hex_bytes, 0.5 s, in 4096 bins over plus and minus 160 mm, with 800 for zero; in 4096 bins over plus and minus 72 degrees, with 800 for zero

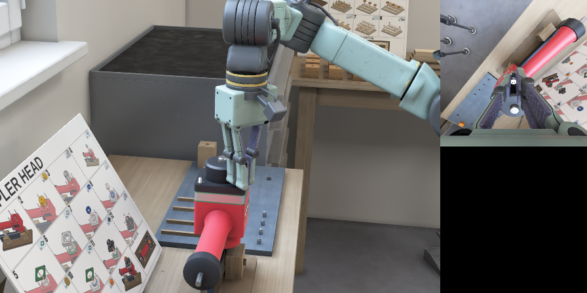R 48 424 1031, 0 100 0, -82 0 -57, 9. Base. Camera 628, 1 34 94, 100 -3 0

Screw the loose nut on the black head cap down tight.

7F57D18207FF7FF495CCE800800800
